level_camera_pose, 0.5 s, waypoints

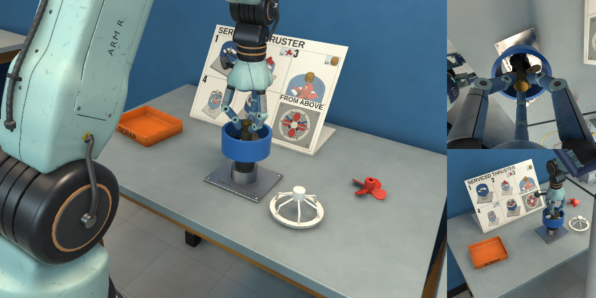R 62 370 745, 0 100 0, 100 0 9, 19, tips 0 -17 146, 15 9 147, -15 9 146. Base. Camera 521, 1 51 86, 100 -2 0
R515592436500600500600500509019t500500500i500500500m500500500 B500500500

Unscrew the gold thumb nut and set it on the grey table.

R515592436500600501540499592004t500512494i484490491m515491492
